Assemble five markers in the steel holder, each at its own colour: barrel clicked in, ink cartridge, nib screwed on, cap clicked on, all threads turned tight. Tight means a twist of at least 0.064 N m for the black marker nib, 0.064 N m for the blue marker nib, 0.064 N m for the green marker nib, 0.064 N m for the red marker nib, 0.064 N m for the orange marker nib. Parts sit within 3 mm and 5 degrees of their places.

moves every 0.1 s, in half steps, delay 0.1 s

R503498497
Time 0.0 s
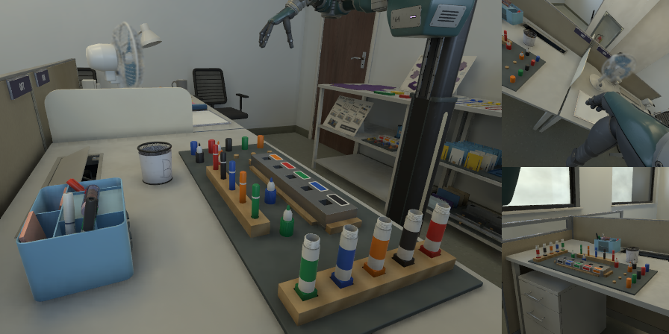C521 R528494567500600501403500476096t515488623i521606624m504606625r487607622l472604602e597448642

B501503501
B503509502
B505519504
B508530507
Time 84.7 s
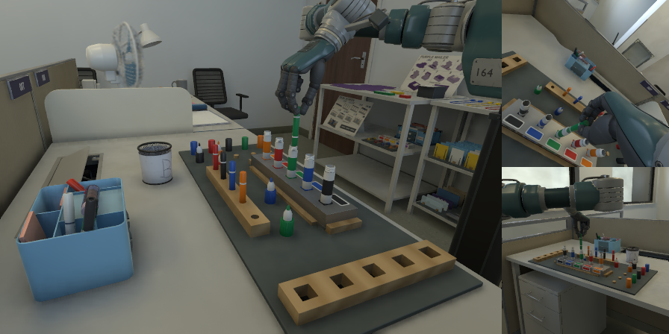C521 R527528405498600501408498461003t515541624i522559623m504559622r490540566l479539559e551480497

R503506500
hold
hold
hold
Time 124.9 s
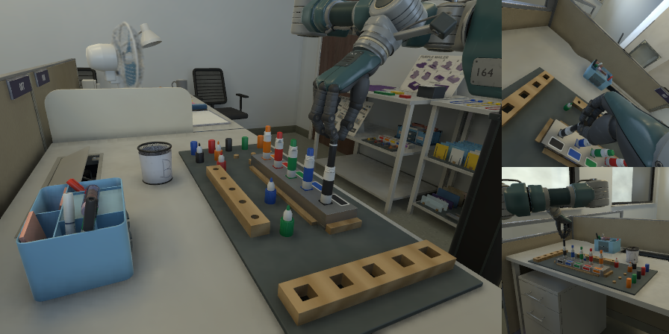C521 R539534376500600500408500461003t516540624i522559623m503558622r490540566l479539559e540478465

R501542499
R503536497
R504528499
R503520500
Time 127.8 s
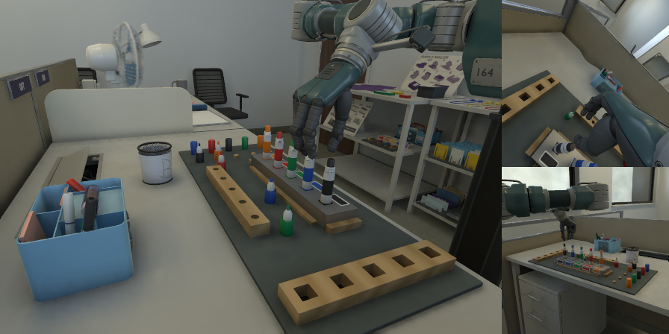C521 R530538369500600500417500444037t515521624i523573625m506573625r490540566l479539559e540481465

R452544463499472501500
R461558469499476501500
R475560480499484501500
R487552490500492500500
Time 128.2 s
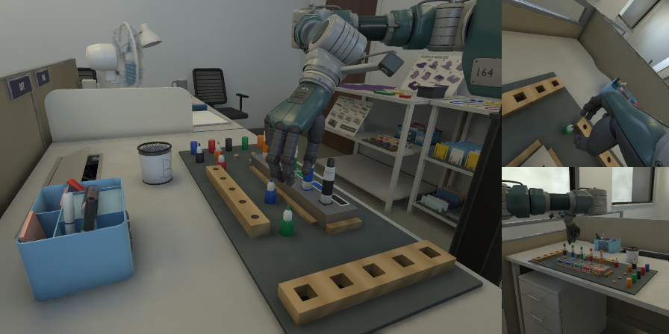C521 R520548362500600500430501429037t515521624i523573625m506573625r490540566l479539559e540485462

R499538496500496500500
R501524499
R503514500
R503506500
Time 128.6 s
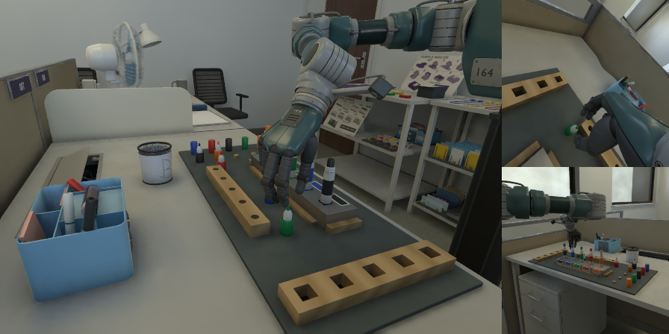C521 R519555361501600500432501427037t515521624i523573625m506573625r490540566l479539559e540490460

hold
hold
R503506500
R504512499500500503500
R504522499
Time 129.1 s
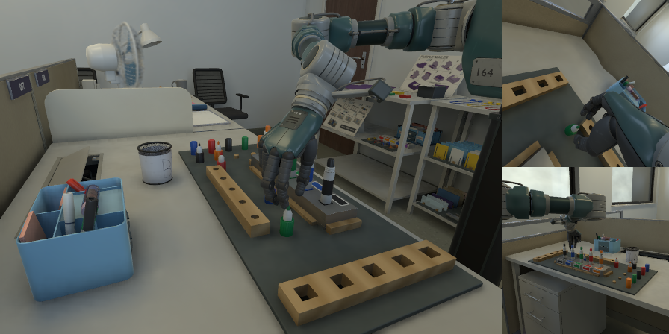C521 R519556362501600500432500427037t515521624i523573625m506573625r490540566l479539559e540491460

R504528499
R503530500
R501530499
R501530499
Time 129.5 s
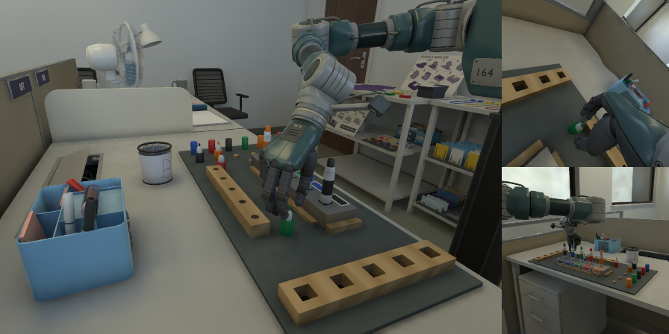C521 R519562362500600500432500427037t515521624i523573625m506573625r490540566l479539559e540494460

R503528500
R504522499
R504518499
R501510499
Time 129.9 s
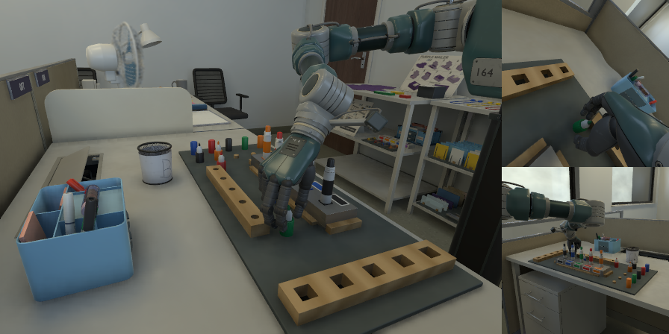C521 R519568362500600500432500427037t515521624i523573625m506573625r490540566l479539559e541497459

hold
hold
hold
Rt500508501i499497501m498496501
Rt500509500i499493499m498492498
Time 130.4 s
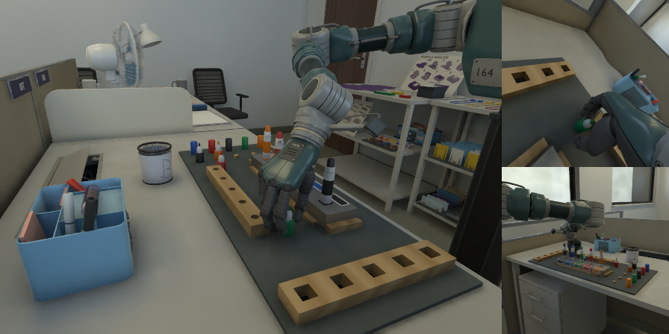C521 R519569362500600500432500427037t515521624i523573625m506573625r490540566l479539559e541498459

Rt500510500i499493499
Rt501511499i499492498m499492497
Rt501511499i500494499m500493498
Rt501512498i500494499m500494498
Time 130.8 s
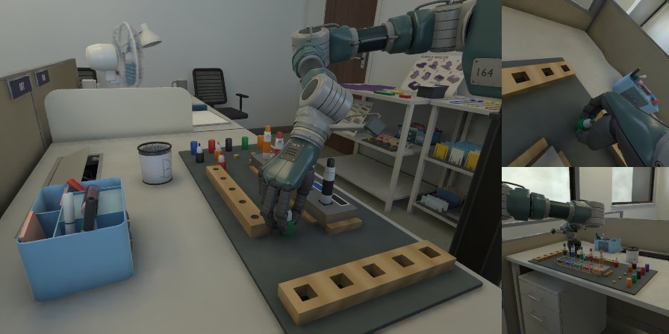C521 R519569362500600500432500427018t516532625i522565624m504565623r490540566l479539559e541498459

Rt501515496i500494498m500493497
Rt500515496m500493497
Rt499515496
Rt498516496i499495499
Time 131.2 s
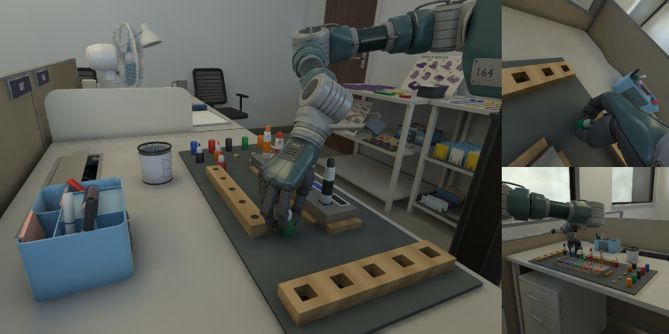C521 R519569362500600500432500427016t516533625i523564624m503563623r490540566l479539559e541498459

hold
hold
R503480500e497484500
R503458503
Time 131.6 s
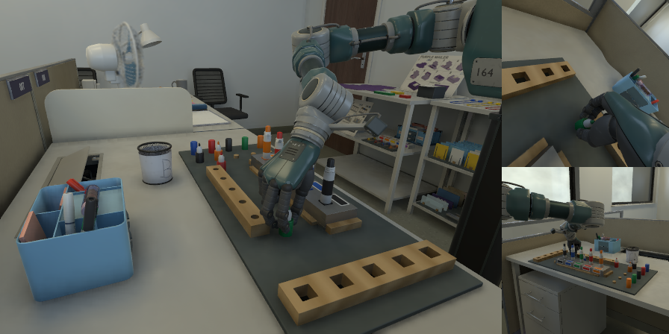C521 R519569362500600500432500427015t515534626i522564624m503564623r490540566l479539559e541498459

R504432510500502500500
R508418520
R508414537500504500500
R512422552500504500500
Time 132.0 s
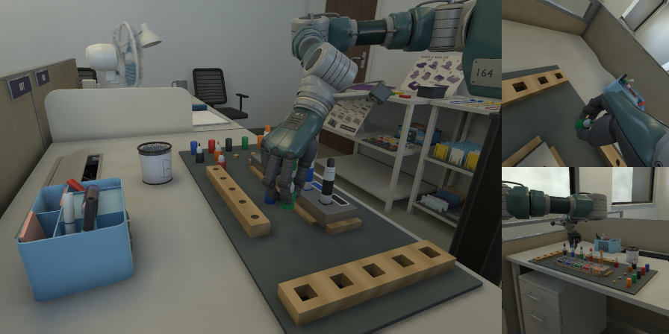C521 R520554365499600500431500428015t514534626i522564624m503564623r490540566l479539559e540490462

R515436569500504500500
R517450579501504499500
R518462586501506499500
R518470589500508500500
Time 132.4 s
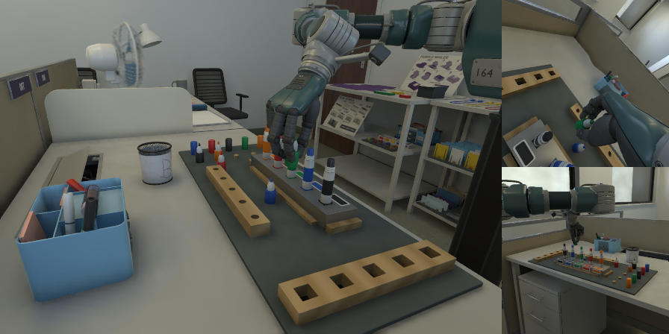C521 R522542380500600500428500430015t514534626i522564624m503564623r490540566l479539559e542483477

R518472589500508500500
R518474586501506499500
R517478576501504499500
R512484561501504499500
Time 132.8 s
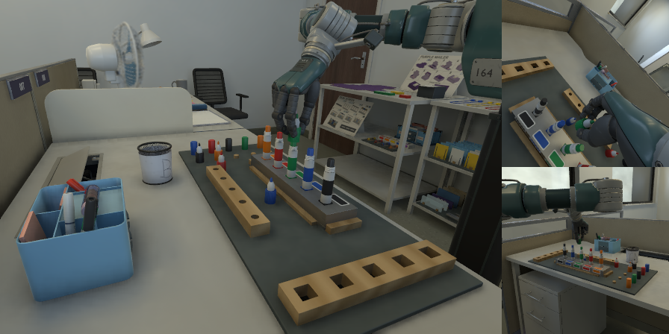C521 R526536398500600500425499434015t514534626i522564624m503564623r490540566l479539559e549481495

R510496538
R506506520
R503510506
R503506500
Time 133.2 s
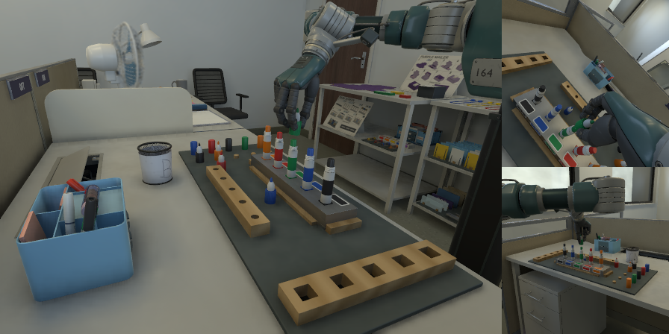C521 R527536406500600500424500435015t514534626i522564624m503564623r490540566l479539559e555481503

hold
hold
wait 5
R501502499501500499500e499492496
R501506499503500494500
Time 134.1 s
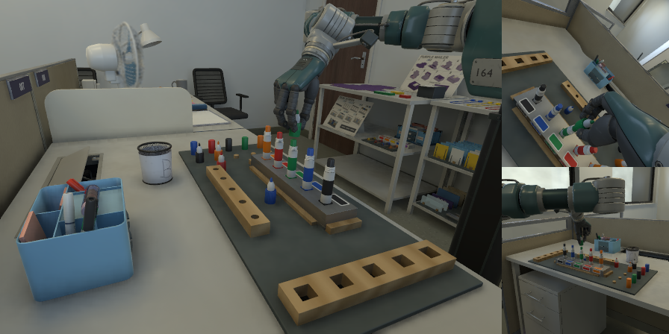C521 R527536406500600500424500435015t514534626i522564624m503564623r490540566l479539559e555481503

R501510499503500494500
R501512501
R501512501501500499500
R503512500
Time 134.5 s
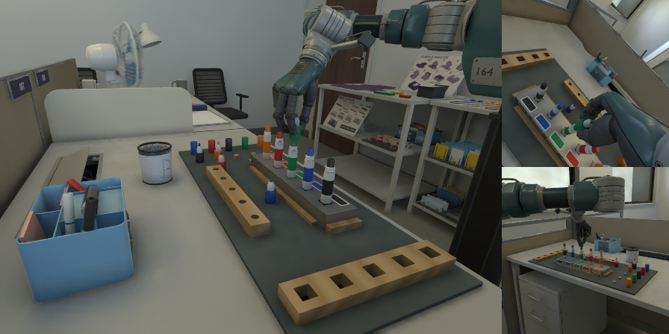C521 R527538406503600502424504435015t514534626i522564624m503564623r490540566l479539559e554480502

R503516497
R503518497
R501516499
R503514500500506500500
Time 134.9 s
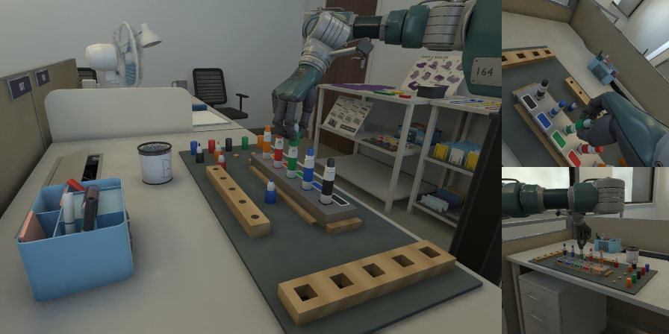C521 R527542406504600502424504435015t514534626i522564624m503564623r490540566l479539559e554482502

R504508499500530500500
R503504497500558500500
R501504496500586500500
R501504496500606500500e458506418
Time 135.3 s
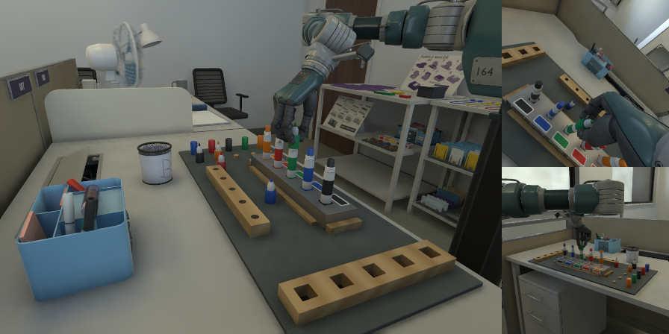C521 R527543406504600501413504452015t513534626i522564624m503565623r490540566l479539559e552483499

R501504496500616500500
R501504496500620500500
R501504496501620499500
R501504499501618499500
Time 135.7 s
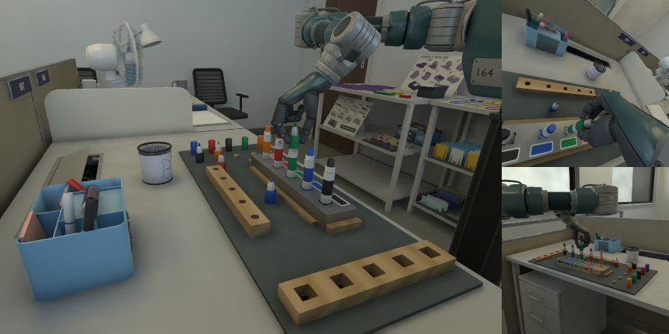C521 R526543405504600496404505528015t513534625i522564624m503565623r490540566l479539559e544485481

R501504499501618499500
R501502501501620499500
R501502501500620500500
R500500503500620500500
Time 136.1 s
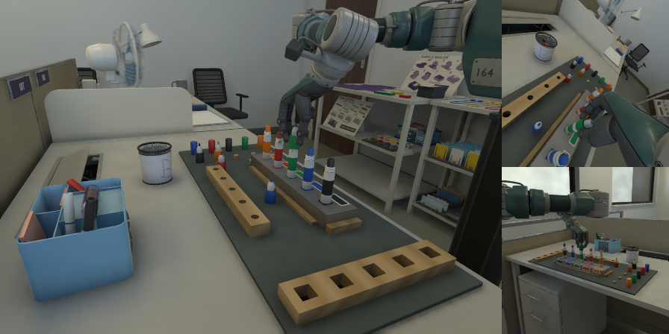C521 R525544405501600495458505590015t513534625i522564624m503565623r490540566l479539559e540486464

R500502503500618500500
R501502501500618500500
R501502501499618499500
R503502503499620499500
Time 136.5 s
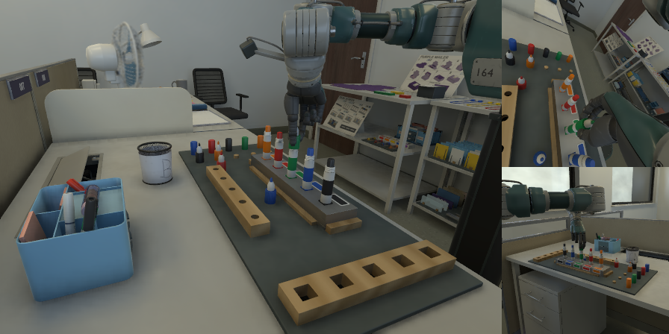C521 R525544405496600496539505592015t513534625i522564624m503565623r490540566l479539559e540483458

R503502503499620499500
R503502503497620500500
R504502501497618500500
R506502503499618499500
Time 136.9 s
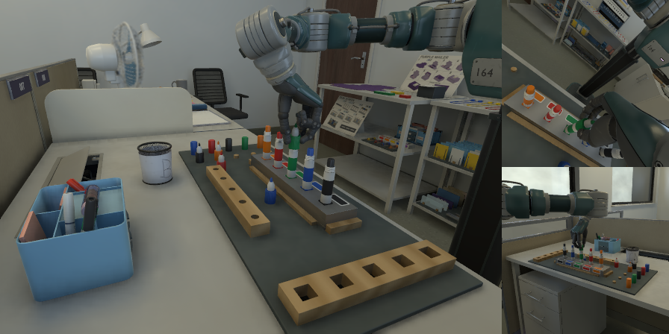C521 R525544406494600500595506531015t513534625i522564624m503565623r490540566l479539559e540488465

R506502503499620499500
R504502501497620500500
R504502501497620500500
R504502501497616500500
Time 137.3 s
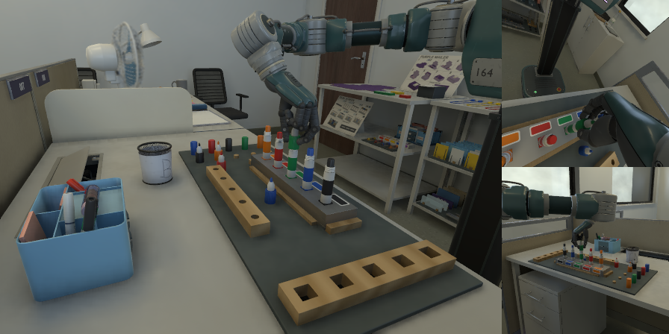C521 R525544407495600504586506449015t513534625i522564624m503565623r490540566l479539559e544490483

R504502499497600500500
R504502499499578499500
R504500499499546499500
hold
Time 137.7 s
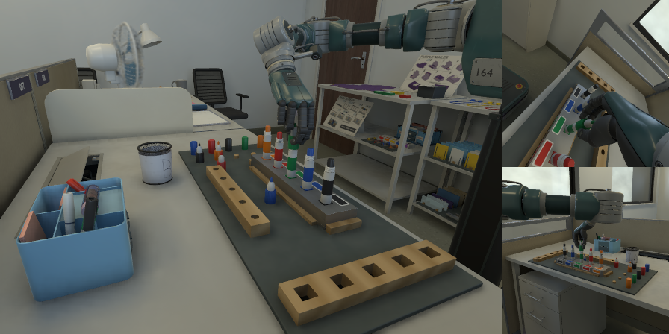C521 R526544407499600505532505406015t513534625i522564624m503565623r490540566l479539559e551489498

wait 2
Rt501508498i500497499m500496498
Rt499500500i500499500m500499500
Rt500499500i500501500m500501500
Rt500499500i500502500m500502500
Rt500498500i500503500m500502500
Rt500498499i500503500m500503500
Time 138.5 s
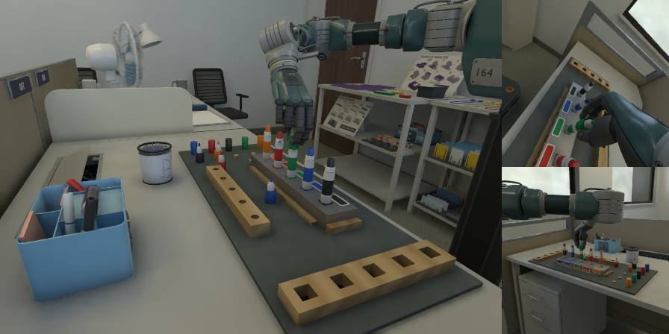C521 R526544407499600505525505403019t512532626i523565624m503566623r490540566l479539559e552489499

R501500499t501491499i500508501m501509501
Rt502491499m502509502
Ri501504501m503506502
Rt502498500i501499500m502500501
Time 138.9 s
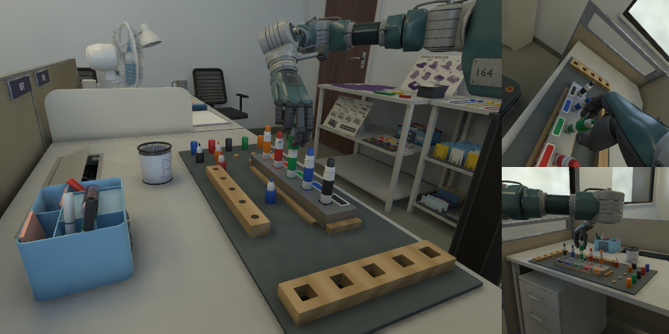C521 R526544407499600505525505403033t513525625i523572625m504574624r490540566l479539559e552489499

R503498500501486501500t501500500i501497500m501497500
R501498499501458501500m501496500
R501498499500428500500m501496500
R499498499500402500500
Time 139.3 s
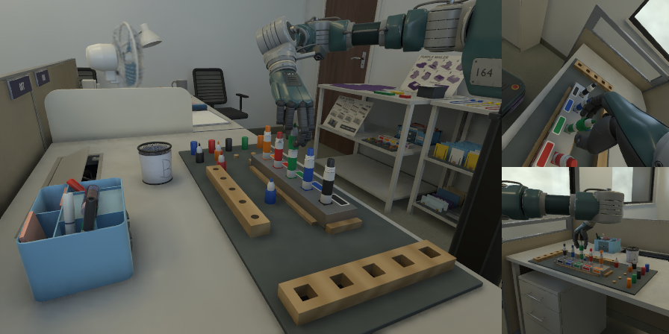C521 R526544407498600505537506407034t515523625i524571625m506573625r490540566l479539559e551489497

R499500499500388500500
R500498497500382500500
R500498497501382499500
R500496497503382500500e475482404
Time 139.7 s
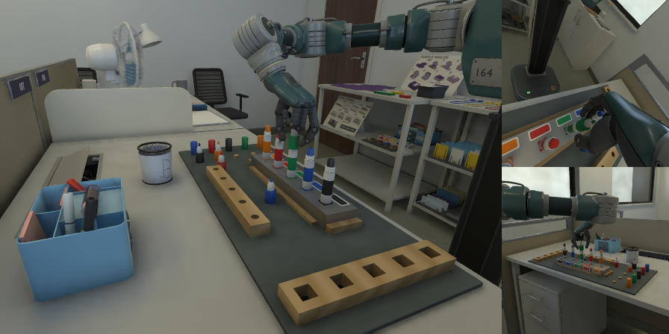C521 R525544407496600502591505458033t515523625i524571625m507571625r490540566l479539559e544491481

R501498496503382500500e481444412
R500496494503382503500
R499496496504382501500
R500498497504384501500e503410435
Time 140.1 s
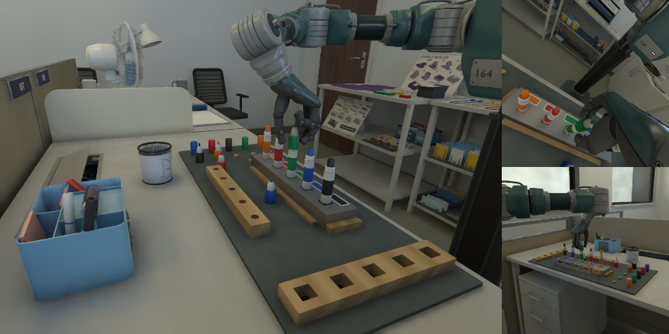C521 R525544406496600499591504541033t515523625i524571625m507571625r490540566l479539559e540483463

R500498497504384501500e509388443
R501494499504382501500
R506500497504380499500
R504500499504382499500e506474511
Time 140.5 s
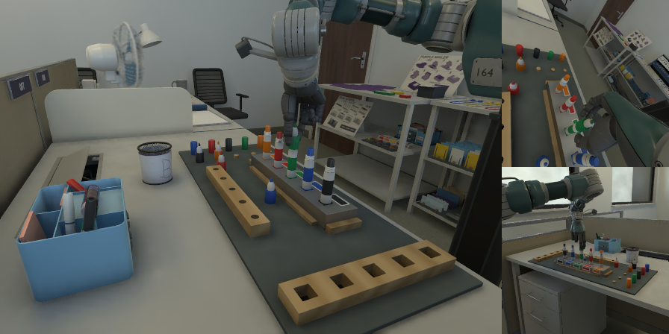C521 R525543405497600498530503595033t515523625i524571625m507571625r490540566l479539559e541468453

R504498499503384500500
R506498497504384501500
R506498497504384501500
R506500500503384500500
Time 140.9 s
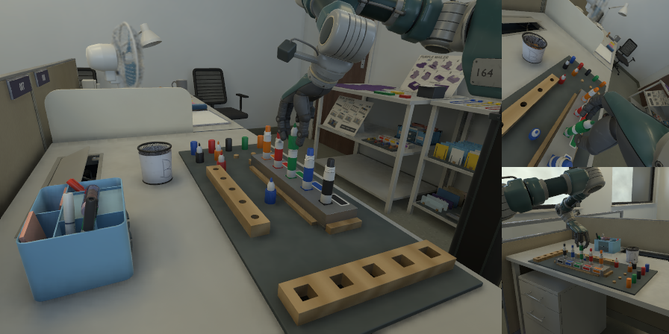C521 R525543405499600498449501586033t515523625i524571625m507571625r490540566l479539559e542462458

R504498501503384500500
R504498501503382500500
R506498503503382500500e528520616
R504500504501384501500
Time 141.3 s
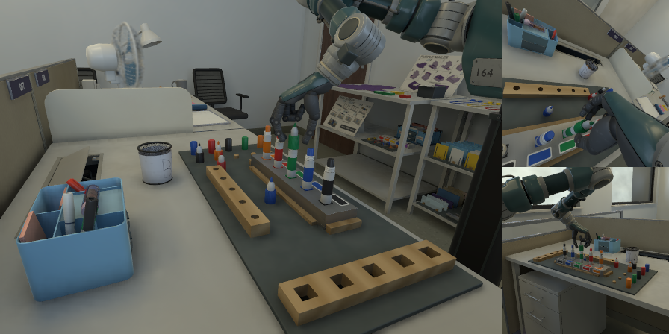C521 R526543405500600500402500518033t515523625i524571625m507571625r490540566l479539559e546460475

R501498504501394501500e539542613
R500498503499412501500
R499498501499440501500
R500498500499472501500
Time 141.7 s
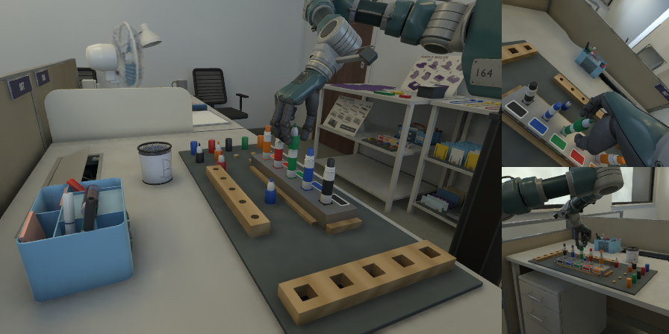C521 R527543406499600501416500446033t515523625i524571625m507571625r490540566l479539559e552466497

hold
hold
hold
Rt500508501i498497501m498496501
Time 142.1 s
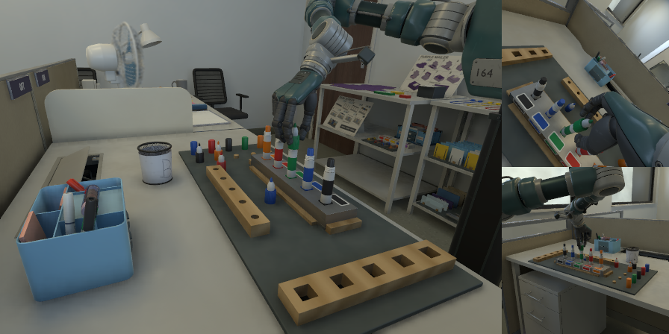C521 R526543406498600500424499435033t515523625i524571625m507571625r490540566l479539559e554467499

Rt501510500i498492498m498492497
Rt501511499m498492497
Rt502513498i499492498m499492497
R501498499t501514497i500492498m500494498
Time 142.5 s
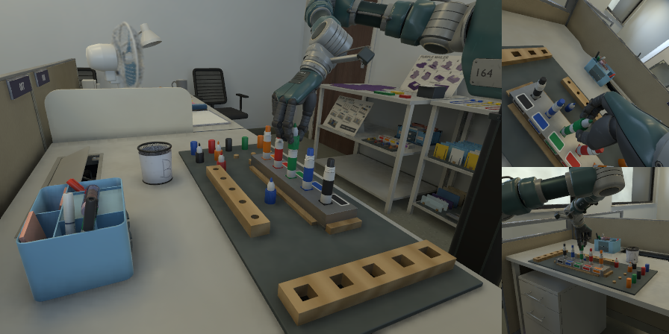C521 R526543406499600500423499436018t515531625i522565624m504563623r490540566l479539559e554467499

Rt501515497m500494498
Rt500515496m500493496
Rt499515496
Rt499516496
Rt499516496m500494498
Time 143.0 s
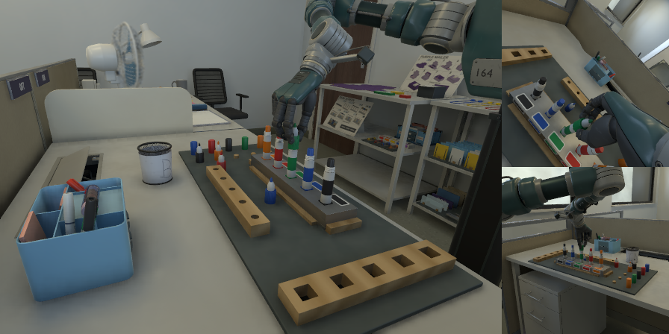C521 R526543406499600500423499436015t515532626i523564625m504561622r490540566l479539559e554467499

hold
hold
R504500499500528500500
R504500499500558500500
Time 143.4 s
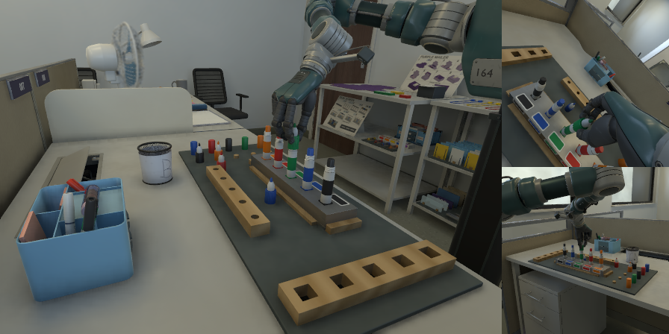C521 R526543406499600500422499437015t514533626i523564625m503561622r490540566l479539559e554467499

R506502497500588500500
R504500496499606501500
R506500494499614501500
R507500496499616501500e464504389
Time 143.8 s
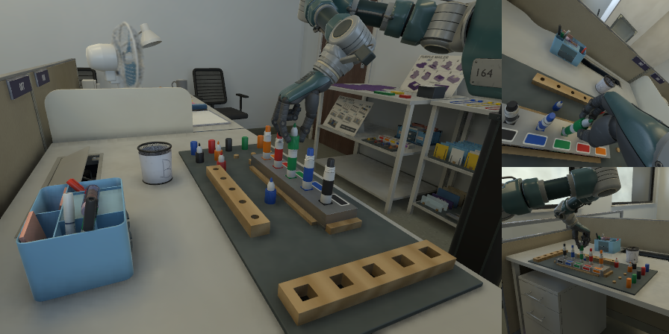C521 R526543406499600500400499497014t513533626i523564625m503561623r490540566l479539559e548467487

R506500497500618500500e472508395
R506502497500618500500e482500399
R506502497500618500500e493478405
R506500497500618500500e500470415
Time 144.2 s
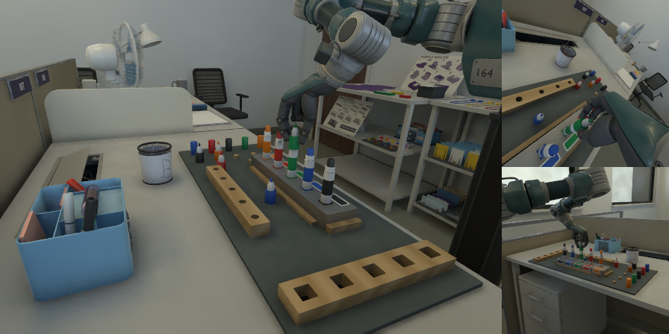C521 R527543405499600500431499573014t513533626i523564625m503561622r490540566l479539559e542468465

R503500497500618500500e502486436
R503500497497616500500
R503500497497616500500
R501500499497616500500e494528497
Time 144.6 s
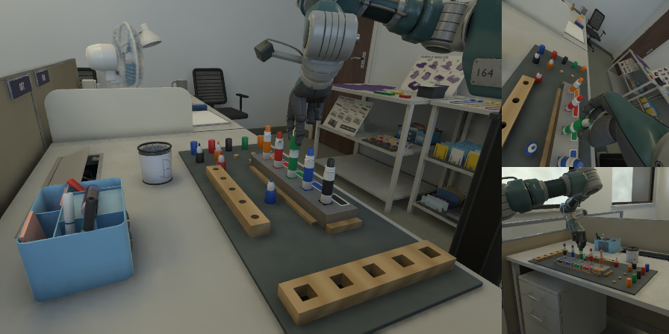C521 R527543405499600500509500600014t513533626i523565625m503561622r490540566l479539559e542465452

R501500499499616499500
R501500499497616500500
R503500500497616500500
R503500500497616500500e500514557
